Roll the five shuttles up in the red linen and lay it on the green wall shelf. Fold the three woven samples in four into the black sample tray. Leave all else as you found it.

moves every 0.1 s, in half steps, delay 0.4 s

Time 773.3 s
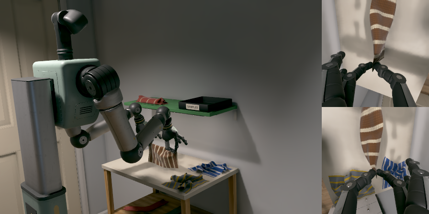C510 R515646691519595526569468565000t500492645i523577645m500509647r477578645e467613597 L478645732527595518431532435000t500505645i523423645m500488647r477422645e392615671

hold
R500506497 L499504499
R498512496 L497512497
R494518495 L494520495
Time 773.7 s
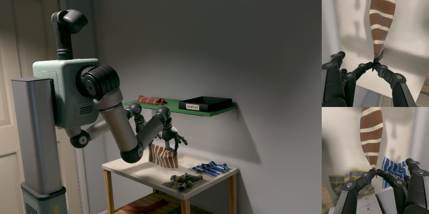C510 R515646691519595526569468565000t500492645i523577645m500509647r477578645e467613597 L478645732527595518431532435000t500505645i523423645m500488647r477422645e392615671

R493522493 L493522493
R488522489501500499500 L488522489501500499500
R484522485 L484522485
R479520481503500497500 L479520481503500497500
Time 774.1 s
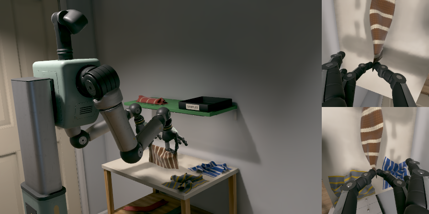C510 R514648690519595526569468565000t500492645i523577645m500509647r477578645e466614596 L478647732527595518431532435000t500505645i523423645m500488647r477422645e390616671

R478518480 L479518478
R478520480501500499500 L479518478
R482520481 L479520481501500499500
R481522479 L479522481
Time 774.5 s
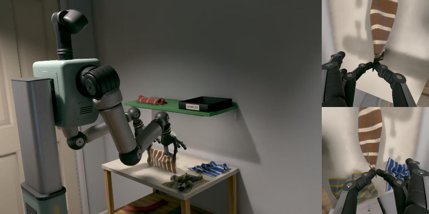C510 R512653688520594526569467565000t500492645i523577645m500509647r477578645e465616591 L475652729527594519431533435000t500505645i523423645m500488647r477422645e385617668

R479520481 L481520482
R479520481501500499500 L479520481
R479520481 L479518481501500499500
R479522481 L481520479
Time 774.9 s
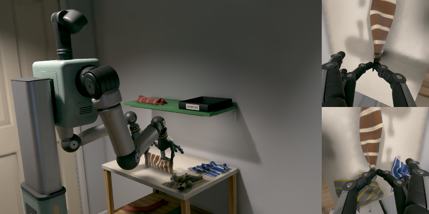C510 R508658684521594527568466565000t500492645i523577645m500509647r477578645e463617585 L471656725528594520432535436000t500505645i523423645m500488647r477422645e379619665

R481520482503500500500 L479520481m500534480
R479520481 L481518482500500497500
R479520481501500499500 L481520479
R481520479 L481520479501500499500
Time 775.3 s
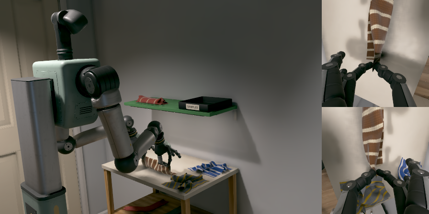C510 R503662680522594528568465564000t500492645i523577645m500509647r477578645e462618579 L466661721529593521432535436000t500505645i523423645m500488647r477422645e373620662

R479520478 L478520480
R478518480501500499500 L478518480e466500501
R478518480 L479516481501500499500e469498501
R481514482 L481514482
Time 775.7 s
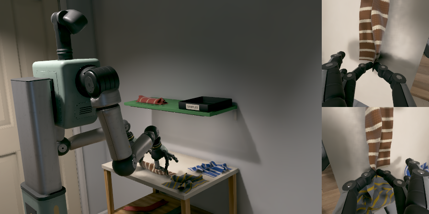C510 R499667676523593529568464564000t500492645i523577645m500509647r477578645e461619573 L462666717530593521432536436000t500505645i523423645m500488647r477422645e367620659

R484510485 L484510482
R488506486 L487506488
R491504492 L490504493
R496502496 L496502496
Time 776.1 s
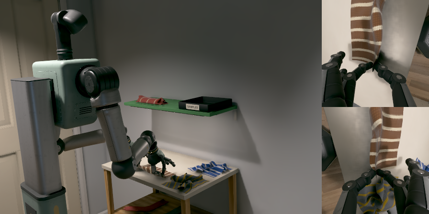C510 R495671672524593529567463564000t500492645i523577645m500509647r477578645e461619567 L458670713531593522433537436000t500505645i523423645m500488647r477422645e360620659

hold
hold
hold
Rt500519490i500503499m500470482r500502499 L499498499t500481489i500497499m500531483r500498499
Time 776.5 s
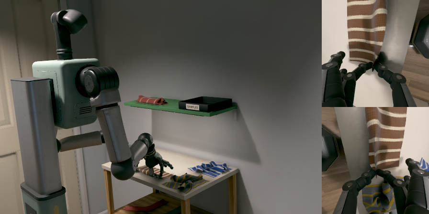C510 R492673670523593529567463564000t500492645i523577645m500509647r477578645e461619565 L456671711531593522433537436000t500505645i523423645m500488647r477422645e357620658

R499498499t500506495i500512493m500485491r500512494 Lt500495495i500488494m500516491r500489495
Rt500492499i500518489m500504498r500516491 Lt500511499i500481489m500499498r500483490
R499498499t500487500m500511499r500520486 L499498499t500516500i500482488m500492500r500482489
Rt500486501i500513491m500514500r500514489 Lt500517501i500487491m500489501r500487491
Rt500491501i500509493m500510501r500509492 Lt500511501i500491493m500491501r500490492
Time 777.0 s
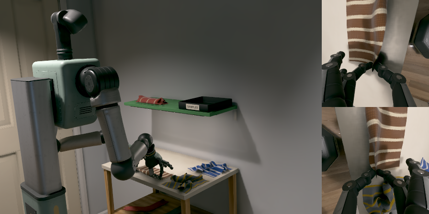C510 R492673669523593529567463564000t500491645i523581644m500509647r477581644e461619565 L456672711531593522433537436000t500505645i523419644m500488647r477419644e357620658

Ri500507495m500504501 Lt500505500m500497500r500495496
Rt500499500r500502498 Lt500501500
hold
R499498499m500499500 L497498497
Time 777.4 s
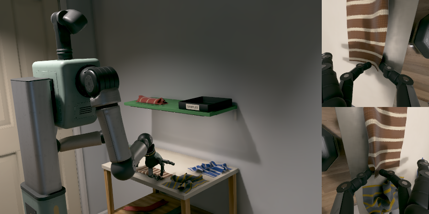C510 R492673669523593529567463564023t500479645i523599632m500520646r477600631e461619565 L456671711531593521433537436023t500521645i523399631m500480647r477400631e357620658

R497498494 L496496496
R494498489 L490498493
R492498485 L484498494
R491496481 L480498495
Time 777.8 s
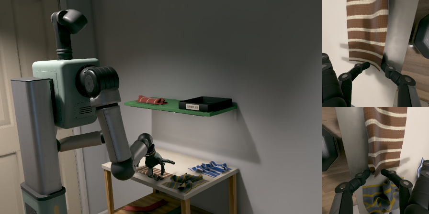C510 R492673669523593529567463564025t500478645i523603629m500521647r477602629e461619565 L455671711531593521433537436025t500522645i523397629m500480647r477398629e357620658

R495496476 L477496498
R503496476 L477494504
R510494474 L476494511
R513494474 L475494515
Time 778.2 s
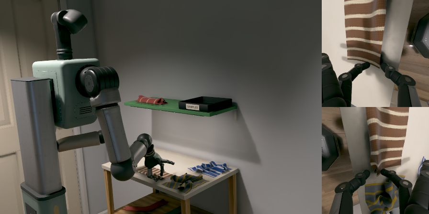C510 R491672667523593529567463564024t500478645i523603629m500520647r477602629e461619562 L453671710531593522433537436025t500522645i523397629m500480647r477397629e354619656

R513490480 L478490515
R511486485 L485486513
R511480488 L490482510
R511476491 L493476510
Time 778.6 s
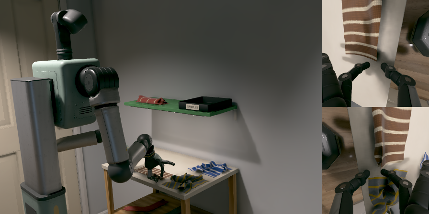C510 R493671661524593529567463564024t500478645i523603629m500520647r477602629e459619557 L447670712531593521433537436025t500522645i523397629m500480647r477397629e353619652

R510476495 L495474509
R507474498 L497476509
R506478500 L500478506
R504484501 L502482504
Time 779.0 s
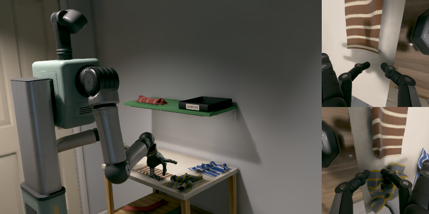C510 R496668658523593529567463564024t500478645i523603629m500520647r477602629e456619556 L445666715531593521432537436025t500522645i523397629m500480647r477397629e356619648

R501490501 L501488501
hold
R499498499
hold
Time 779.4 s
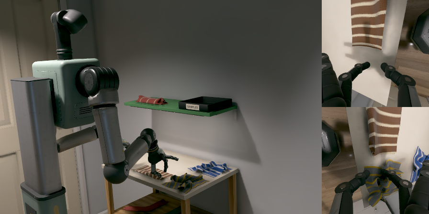C510 R497663659523593529567463564024t500478645i523603629m500520647r477602629e455619558 L445662716531593521433537436025t500522645i523397629m500480647r477397629e359619647

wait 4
R497498500
hold
R499498499
hold
B500501500
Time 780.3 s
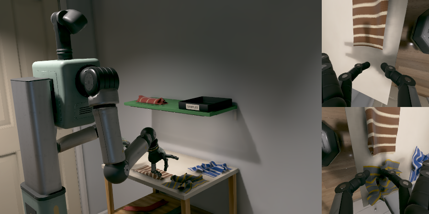C510 R497663659523593529567463564024t500478645i523603629m500520647r477602629e456619558 L445662716531593522433537436025t500522645i523397629m500480647r477397629e359620647

B500510500
B500524500
B500538499
B500543500
B500539500
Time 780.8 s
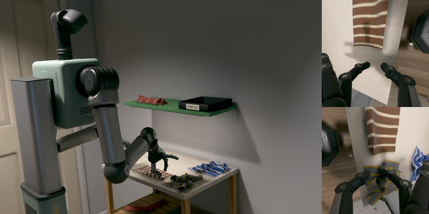C510 R497663659523593529567463564024t500478645i523603629m500520647r477602629e455619559 L445661717530593522432537436025t500522645i523397629m500480647r477397629e358620648

B500524500
hold
hold
hold
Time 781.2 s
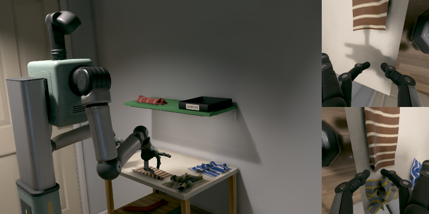C510 R484663673524593529567463564024t500478645i523603629m500520647r477602629e443619571 L432662731531593521433537436025t500522645i523397629m500480647r477397629e347620660

hold
hold
hold
L496500502
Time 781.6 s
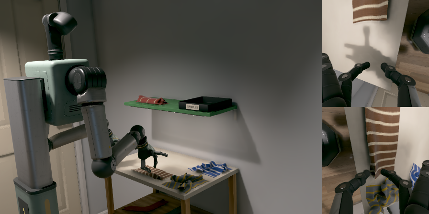C510 R484663673523593529568463564024t500478645i523603629m500520647r477602629e441619572 L432661730530593522432537436025t500522645i523397629m500480647r477397629e345620662

hold
hold
hold
Rt500499501i500499501m500501501r500500501
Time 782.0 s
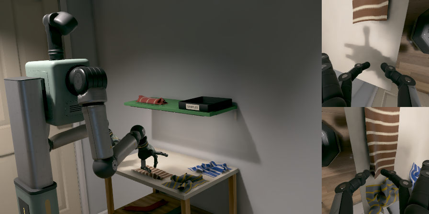C510 R483663674524593529567463564024t500478645i523603629m500520647r477602629e442619572 L431662732531593521433537436025t500522645i523397629m500480647r477397629e346620662

Rt500488504i500494505m500512503r500494505
Rt500470505i500484511m500526504r500484512
Rt500455501i500480513m500542501r500477515
Rt500458497i500478512m500542497r500478513
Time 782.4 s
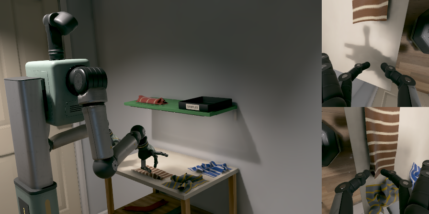C510 R484663673523593529567463564025t500478645i523603629m500520647r477603629e442619572 L432662731531593522432537436025t500522645i523397629m500480647r477397629e346620662

Rt500472496
Rt500485496m500514496r500492503
Rt500491497
Rt500495498
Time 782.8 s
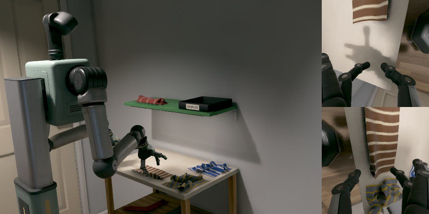C510 R484663674523593529567463564101t500440649i523583642m500560650r477582643e442619572 L431662731531593522432537436025t500522645i523397629m500480647r477397629e346620662

R500498500500502500500t500500499i500496501m500498500r500497500
R500496503500508503500t500505499i500493500m500494500r500494500
R503492506500512506500t500509499i500490500m500491500r500491500
R503490508500518506500t500510500i500490500m500490500r500490500
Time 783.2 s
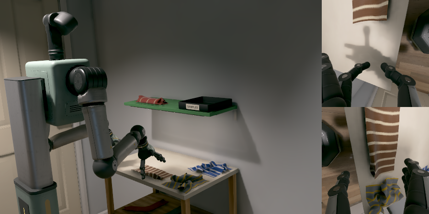C510 R484663674523593529567463564126t500425646i523575646m500573647r477574647e442619572 L431662731531593522432537436025t500522645i523397629m500480647r477397629e346620662

R505488510500522506500t500510500i500490500m500490500r500490500
R508488512500526508500t500508500i500490500m500489500r500490500
R506490514502528510500t500506500i500489500m500489500r500489500
R503490514500528508500t500506500i500489500m500489500r500489500
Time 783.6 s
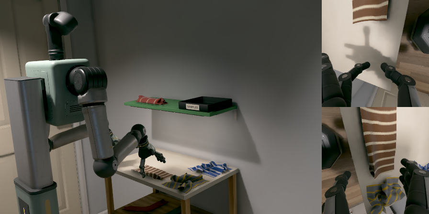C510 R484662675523594527574465557112t500434645i523564647m500564647r477564647e443619575 L431662731531593522433537436025t500522645i523397629m500480647r477397629e346620662

R503490514500528508500t500507500i500488500m500489500r500489500
R505492513500528508500t500508499i500488500m500489500r500489500
R503492514502528510500t500508499i500488500m500489500r500488500
R501492514500528511500t500509500i500490500m500490500r500489500
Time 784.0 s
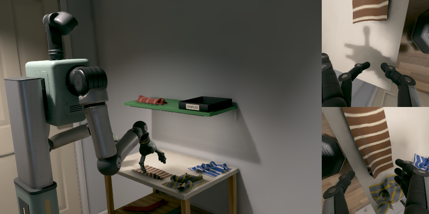C510 R486660678522595523587470540091t500442646i523551647m500551647r477551647e446619581 L432662731531593522432537436025t500522645i523397629m500480647r477397629e346620662

R502494513499528510500t500510500i500495500m500495500r500495500
R502496513500528508500t500510500i500497500m500496500r500496500
R502498513500528508500t500510500i500498500
R501496514500528508500t500501500
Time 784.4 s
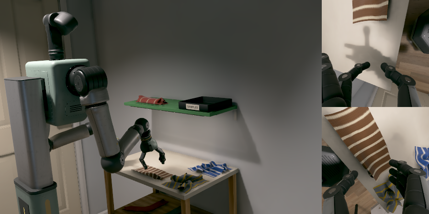C510 R486658681519596518595478520070t500450645i523537647m500538647r477538647e448619588 L432662731531593522432537436025t500522645i523397629m500480647r477397629e346620662

R499496513500528508500t500506499i500495499m500495499r500495499
R498498514500528508500t500502500i500499500m500499500r500500499
R496500513499528507500r500500499
R496502513497530506500t500503500i500502500m500502500r500502500
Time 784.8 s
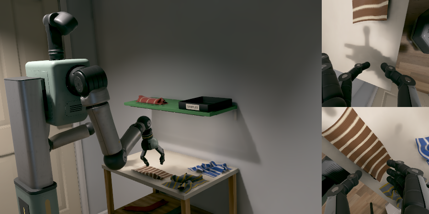C510 R487658684516598514599484499057t500460645i523535647m500534647r477534647e450618594 L431662731531593522432537436025t500522645i523397629m500480647r477397629e346620661

R496502516499530507500
R495502517497528509500
R494504516497528509500
R494504516499528507500
